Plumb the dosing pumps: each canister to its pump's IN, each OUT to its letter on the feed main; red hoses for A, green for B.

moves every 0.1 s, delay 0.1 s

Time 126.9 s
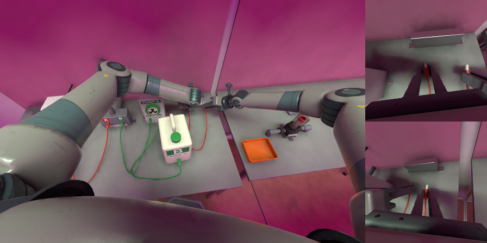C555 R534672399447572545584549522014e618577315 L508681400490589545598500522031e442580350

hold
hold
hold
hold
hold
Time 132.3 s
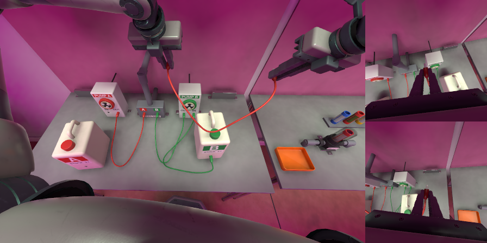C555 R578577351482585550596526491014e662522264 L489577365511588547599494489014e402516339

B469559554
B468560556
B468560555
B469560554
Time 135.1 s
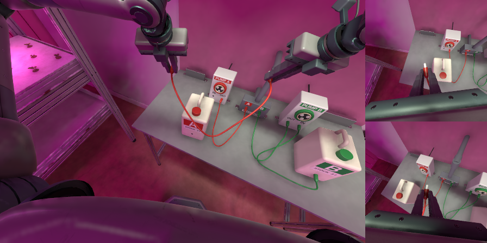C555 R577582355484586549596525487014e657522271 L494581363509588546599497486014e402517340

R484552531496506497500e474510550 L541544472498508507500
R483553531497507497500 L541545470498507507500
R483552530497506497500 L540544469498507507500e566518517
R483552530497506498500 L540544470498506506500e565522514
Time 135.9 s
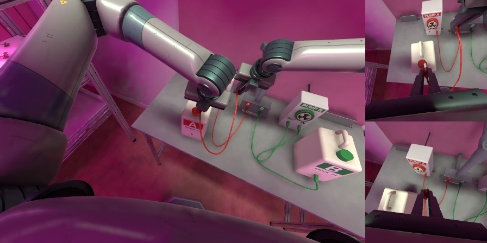C555 R565621377496591542594517472014e637534303 L523614344502591542595511471014e446529352

R481554533498503501500e468536531 L536548474498504499500
R481554533499503502500e468537528 L533549477498503498500
R480554533498503504500 L527552483497503496500
R479553534498503505500 L521553489497503495500
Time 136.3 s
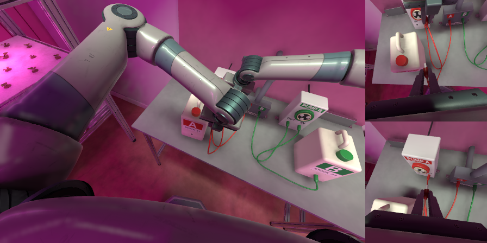C555 R558641389496592539593518468014e626547314 L536632335504592539594510467014e463543352

R478551535498504506500e462541522 L514550496496503494500e499541499
R477548536498505506500 L508546501497503494500e493536499
R479543533499506505500 L503538503497502495500e488529500
R482537529499506504500 L501529503497502495500e486524500
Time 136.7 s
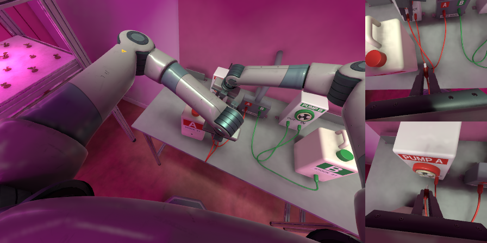C555 R551660402491593536590523462014e613560321 L541650334510593535593503464014e466558351

R488528523500505503500 L500519501
R493520517 L499511500499501498500
R498512510501502501500 L499505500500501499500
R500505505
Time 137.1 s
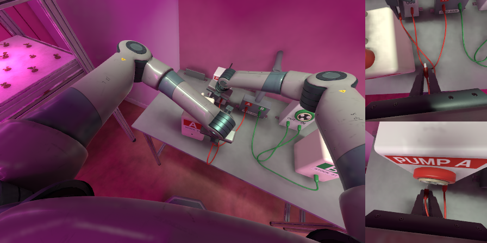C555 R547670409490593535587525457014e602570325 L542657335514593533593499462014e463565351

R500501502
hold
hold
hold
hold
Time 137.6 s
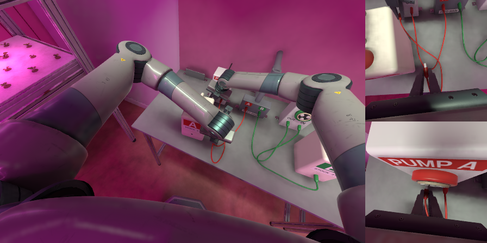C555 R547671411490593536586526457014e601572325 L541657335515593533592499462014e462565351

hold
R500498500 L500499500
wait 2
R499499499 L499499499
hold
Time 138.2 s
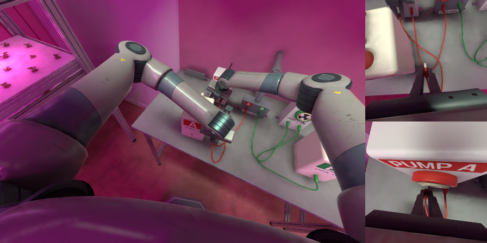C555 R547671411490593536586526457014e601572325 L542657335515593533592499462014e462565351

hold
R501498503
R502498507
R503498508
R503499506500500500500
R502499504
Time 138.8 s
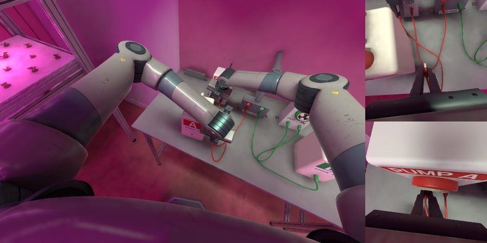C555 R548671413490593536586526457014e599573325 L542657335515593533592499462014e462565351

R503499504
R504498508
R507499513502500499500
R509499518503501499500
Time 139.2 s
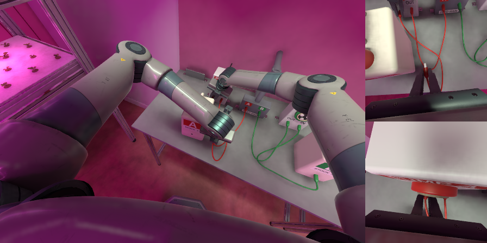C555 R549671415490593535587526457014e598574326 L542657336515593533592499462014e462565352

R510499520
R510499520
hold
R504499508503501499500
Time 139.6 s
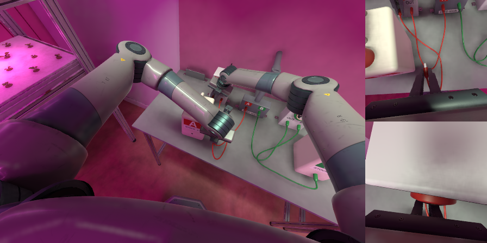C555 R550671419490593535586526457015e596576328 L542657336515593533592499462014e462565353

R501499502502500500500
R499499498e504495501
R498499496
R498499496501500500500
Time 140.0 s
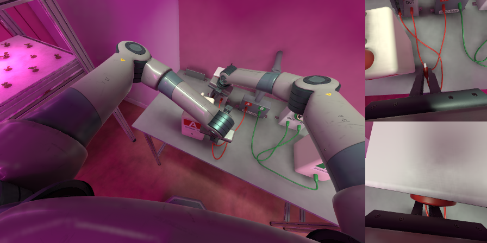C555 R550671418490593535586526457014e597574326 L542657336515593533592499462014e462565352

hold
hold
R498499497500500500517
hold
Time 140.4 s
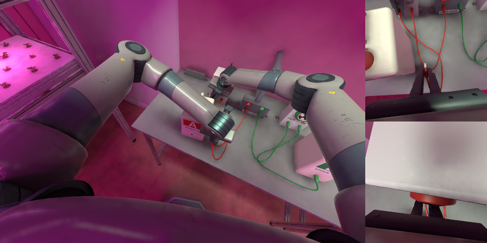C555 R550671417490593536586526457014e598573326 L541657335515593533592499462014e462565351

hold
hold
R499491495 L499500499499500499500
R498478489 L497500497
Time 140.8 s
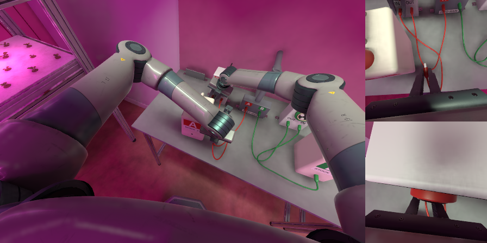C555 R549671417490593536586526457031e598573326 L542657335515593533592499462014e462565351

R496462482500500501500 L493501494498499496500
R491451475500499503500 L488503489496499493500
R485443471499498504500e526466493 L483506487494499490500
R481440470499497505500e522465494 L478508487493500488500
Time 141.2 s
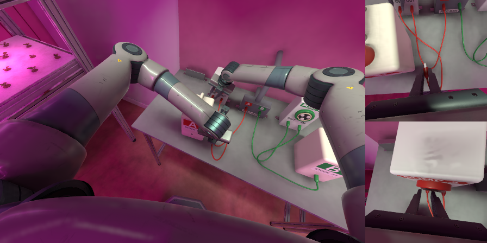C555 R548660411488593536586528457031e605566324 L539658334518593531593494463014e457567351

R479439470499496506519e520465493 L475509489493499487500
R478440470499496506500 L473510492492499487500
R477442468498496507500 L472510494492500486500
R476444464498495507500 L470510496492500485500e427516487
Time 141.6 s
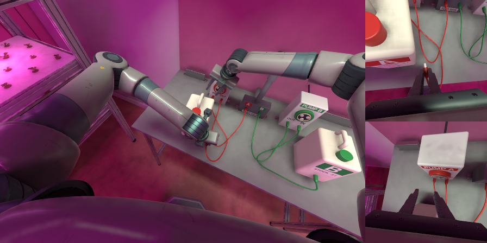C555 R542640401481592535586533461050e614554321 L532662330532592523591477465014e438574351

R476451458498494507500e517479489 L468510499492500484500
R474461450498494507500e517481488 L467510503491500483500
R475475447498494507500 L468510505491500484500
R478488450498494506500 L471509507492500486500
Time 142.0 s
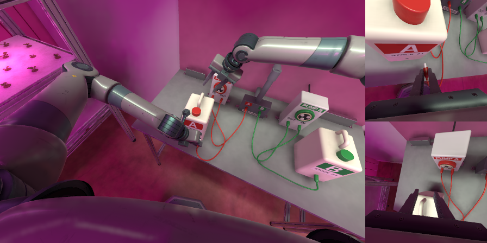C555 R534622387471590532585539465050e621544317 L521665330549586514584457468014e412579345

R484497462499495504500 L479506505495500489500
R492501478 L489503503
R497501491
hold
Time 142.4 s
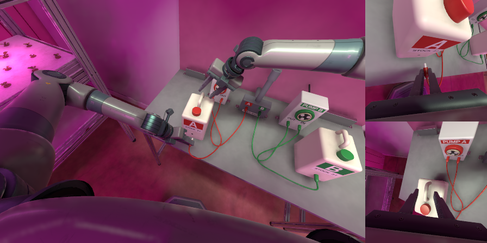C555 R528619374465589530585543470050e626543314 L513667332561579508577443472014e395580337

hold
hold
hold
hold
L501499499
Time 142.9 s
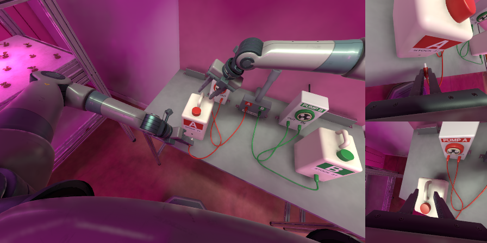C555 R528619373465589529585543470050e625544314 L513668332561578508577443472014e395580337

hold
hold
hold
hold
R495509502 L498501502
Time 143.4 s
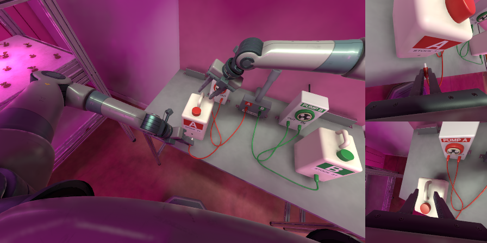C555 R528619373465589529585543470050e625544314 L513668332561579508577443472014e395580337

R491520505 L497503506
R489526507 L495504510
R491523506500500500495e488515509 L495504511
R494515504e492508506 L497504509
